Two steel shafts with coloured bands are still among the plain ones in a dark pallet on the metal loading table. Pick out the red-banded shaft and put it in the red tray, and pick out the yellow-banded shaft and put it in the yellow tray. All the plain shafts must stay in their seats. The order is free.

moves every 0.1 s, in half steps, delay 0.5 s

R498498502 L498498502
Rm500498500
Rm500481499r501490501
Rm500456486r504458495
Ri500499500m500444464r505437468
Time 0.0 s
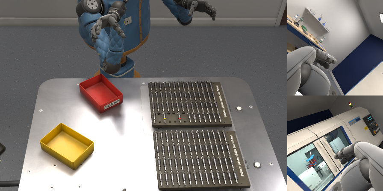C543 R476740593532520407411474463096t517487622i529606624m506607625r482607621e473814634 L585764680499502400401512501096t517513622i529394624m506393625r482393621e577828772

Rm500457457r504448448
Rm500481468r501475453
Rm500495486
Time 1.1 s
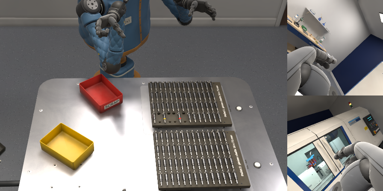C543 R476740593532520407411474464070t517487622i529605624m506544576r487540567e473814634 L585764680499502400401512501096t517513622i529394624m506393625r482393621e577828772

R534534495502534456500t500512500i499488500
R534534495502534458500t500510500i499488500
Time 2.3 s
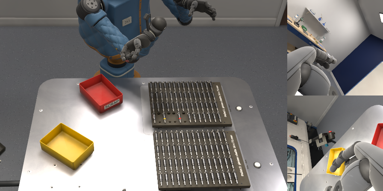C543 R498767587480517403421555526016t517522623i525566625m506544575r487540567e498811654 L585764680499502400401512501096t517513622i529394624m506393625r482393621e577828772

R529532491502532458500e518444500
R529532491502530458500e511450493
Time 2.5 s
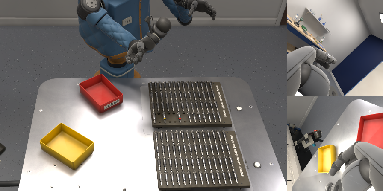C543 R502772586470523407439570537008t517528623i525561624m506544575r487540565e506802660 L585764680499502400401512501096t517513622i529394624m506393625r482393621e577828772

R529530491500532456500
R527532492500532456500
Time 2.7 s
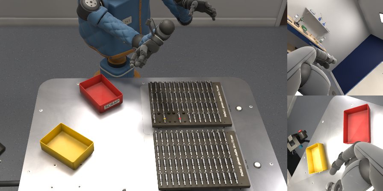C543 R505776585463529412456578544011t517527623i525565624m506544574r487540567e510796662 L586764680499502400401512501096t517513622i529394624m506393625r482393621e577828772

R525532492502532456500e494478478
R527530492502532456500e490486473
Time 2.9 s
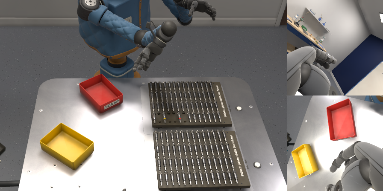C543 R508779584458534416470582548014t517525623i525568625m506544575r487540567e511792662 L586764680499502400401512501096t517513622i529394624m506393625r482393621e577828772

R525530490502532456500e486498473
R525530490500532456500e486506477
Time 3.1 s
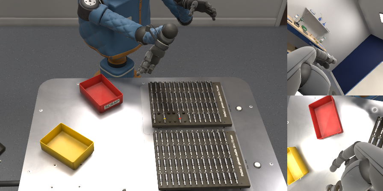C543 R511783583455541421489585551014t516525623i525568625m506544575r487540567e513787662 L586764680499502400401512501096t517513622i529394624m506393625r482393621e578828772

R523532490500532456500e486514481
R523532490502532456500e487518485
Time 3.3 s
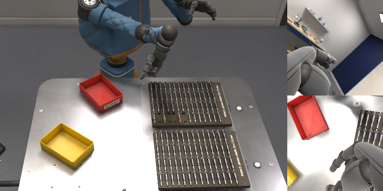C543 R515788582452551429515585551015t516525623i525568625m506544575r487540567e513782659 L586764680499502400401512501096t517513622i529394624m506393625r482393621e578828772

R523534490502532456500e485528485
R523534490500532456500e485536491
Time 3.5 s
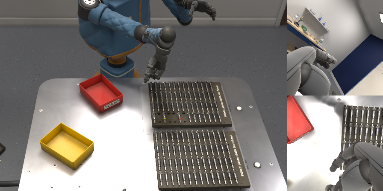C543 R519792581453560435535580549015t516525623i525568625m506544575r487540567e511782657 L585764680499502400401512501096t517513622i529394624m506393625r482393621e577828772

R521534492500532456500e488540497
R521534490500532456500e486542499
